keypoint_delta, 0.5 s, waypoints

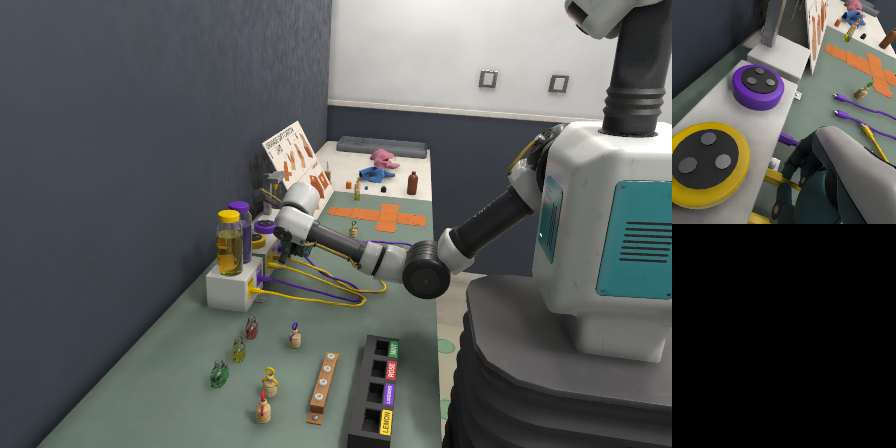R -104 545 1088, -28 96 -6, 23 13 96, 0, tips 16 38 106, 19 54 108, 6 45 63, -10 43 56, -22 42 51. Base. Camera 573, 2 37 93, 100 -5 0

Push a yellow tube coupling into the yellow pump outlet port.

R501499500500501493503502507t501493501i499510499m500498508r500498507l501497507 B500500500
